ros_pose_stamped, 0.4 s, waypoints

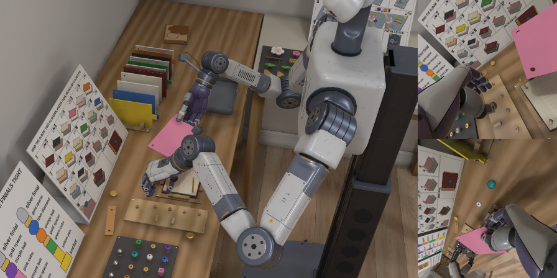R 498 -50 153, 24 96 -14, 18 -19 -97, 0, tips 16 42 123, 22 55 125, 4 54 124, -12 54 121, -28 54 109. L 498 201 96, 0 0 -100, -100 0 0, 31, tips 15 -24 125, 21 -70 126, 4 -70 126, -12 -70 122, -28 -72 110. Base. Camera 230 1342 1325, 9 -75 -66, -98 -17 6
right_pose: {position: {x: 0.4983, y: -0.0505, z: 0.1532}, orientation: {x: -0.755, y: 0.011, z: -0.151, w: 0.638}}
right_gripper: {position: 0.0000}
right_thumb: {thumb_x: 0.0164, thumb_y: 0.0423, thumb_z: 0.1229}
right_index: {index_x: 0.0216, index_y: 0.0554, index_z: 0.1247}
right_middle: {middle_x: 0.0043, middle_y: 0.0545, middle_z: 0.1245}
right_ring: {ring_x: -0.0115, ring_y: 0.0537, ring_z: 0.1210}
right_little: {little_x: -0.0279, little_y: 0.0535, little_z: 0.1094}
left_pose: {position: {x: 0.4979, y: 0.2012, z: 0.0959}, orientation: {x: -0.707, y: 0.707, z: 0.001, w: 0.000}}
left_gripper: {position: 0.0310}
left_thumb: {thumb_x: 0.0147, thumb_y: -0.0239, thumb_z: 0.1246}
left_index: {index_x: 0.0210, index_y: -0.0700, index_z: 0.1256}
left_middle: {middle_x: 0.0042, middle_y: -0.0699, middle_z: 0.1258}
left_ring: {ring_x: -0.0124, ring_y: -0.0704, ring_z: 0.1216}
left_little: {little_x: -0.0276, little_y: -0.0724, little_z: 0.1096}
base: {forward: 0.0000, left: 0.0000, turn_left: 0.000}

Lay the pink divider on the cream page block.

right_pose: {position: {x: 0.4864, y: -0.0113, z: 0.1243}, orientation: {x: -0.752, y: -0.024, z: -0.049, w: 0.657}}
right_thumb: {thumb_x: 0.0164, thumb_y: 0.0593, thumb_z: 0.1149}
right_index: {index_x: 0.0203, index_y: 0.0444, index_z: 0.1206}
right_middle: {middle_x: 0.0045, middle_y: 0.0501, middle_z: 0.1224}
right_ring: {ring_x: -0.0125, ring_y: 0.0537, ring_z: 0.1209}
right_little: {little_x: -0.0278, little_y: 0.0544, little_z: 0.1094}
left_pose: {position: {x: 0.4979, y: 0.2011, z: 0.0953}, orientation: {x: -0.707, y: 0.707, z: 0.000, w: 0.000}}
left_gripper: {position: 0.0309}
left_thumb: {thumb_x: 0.0147, thumb_y: -0.0237, thumb_z: 0.1246}
left_index: {index_x: 0.0209, index_y: -0.0694, index_z: 0.1257}
left_middle: {middle_x: 0.0042, middle_y: -0.0698, middle_z: 0.1259}
left_ring: {ring_x: -0.0124, ring_y: -0.0704, ring_z: 0.1217}
left_little: {little_x: -0.0275, little_y: -0.0722, little_z: 0.1096}
base: {forward: 0.0000, left: 0.0001, turn_left: 0.000}
